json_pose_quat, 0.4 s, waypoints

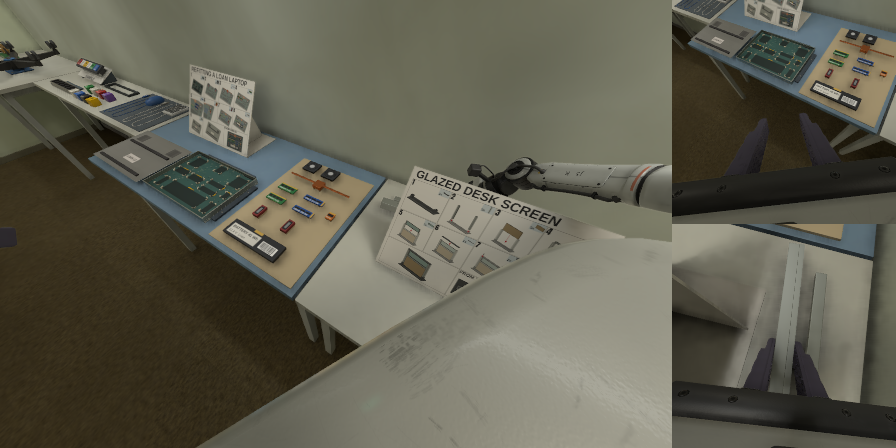R 415 -559 28, 40 29 -87, 58 -81 0, 27. L 492 284 359, 61 -24 -75, -37 -93 -1, 50. Base. Head -28 50. Camera 138 -37 583, 57 -30 -77, -47 -88 0
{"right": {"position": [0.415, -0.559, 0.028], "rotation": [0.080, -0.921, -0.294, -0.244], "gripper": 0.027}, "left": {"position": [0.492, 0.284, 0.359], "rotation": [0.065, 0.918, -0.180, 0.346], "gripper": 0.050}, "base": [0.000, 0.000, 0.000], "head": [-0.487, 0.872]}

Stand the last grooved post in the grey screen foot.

{"right": {"position": [0.413, -0.561, 0.085], "rotation": [0.080, -0.920, -0.294, -0.245], "gripper": 0.000}, "left": {"position": [0.492, 0.285, 0.359]}}
